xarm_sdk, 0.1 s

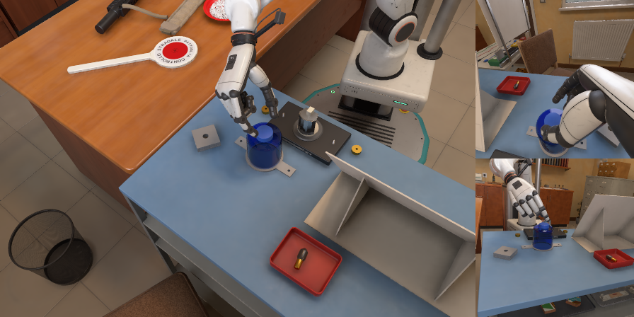R 640 -232 153, 22 57 -79, 94 -33 2, 35, tips 21 27 177, 22 106 178, 9 62 105, -14 57 94, -30 55 85. Base. Camera 1239 -5 926, -50 -26 -82, -39 92 -5
arm.set_servo_cartesian([640.4, -232.2, 153.4, 178.5, -37.7, 71.4])
arm.set_gripper_position(220)
arm.move_thumb(21.1, 27.0, 176.6)
arm.move_index(21.8, 105.7, 178.3)
arm.move_middle(8.7, 61.6, 105.4)
arm.move_ring(-14.0, 57.4, 93.7)
arm.move_little(-30.0, 55.4, 84.9)
base.move(0.0, 0.0, 0.0)

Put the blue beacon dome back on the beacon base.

arm.set_servo_cartesian([640.2, -232.2, 144.6, 178.5, -37.7, 71.4])
arm.set_gripper_position(218)
arm.move_index(21.7, 105.2, 178.3)
arm.move_middle(8.7, 61.7, 105.6)
arm.move_ring(-14.0, 57.5, 93.2)
arm.move_little(-29.6, 55.4, 84.9)
base.move(0.0, 0.1, 0.0)
